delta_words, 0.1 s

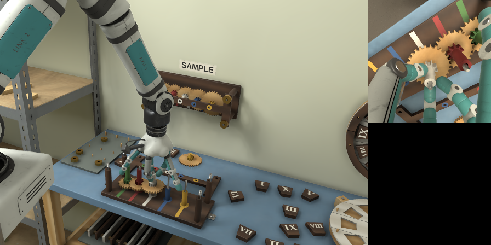R -61 595 865, -3 100 1, 32 1 95, 19, tips 0 -18 146, 93 -30 143, 11 14 146, -10 14 146, -98 -32 141. Base. Camera 688, 3 43 90, 100 -6 0

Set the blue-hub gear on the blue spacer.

R right 0 open 7t500497500i513496492m502504500r498503501l492497494 B500500500
